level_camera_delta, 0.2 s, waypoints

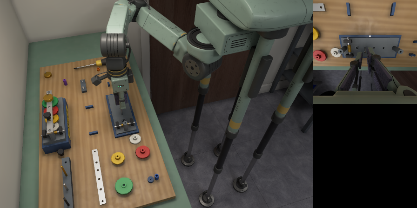R -120 692 629, 0 100 -1, -28 1 96, 13. Base. Camera 791, 0 74 67, 100 -1 0

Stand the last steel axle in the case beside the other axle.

R493456483500500500505 B500500500
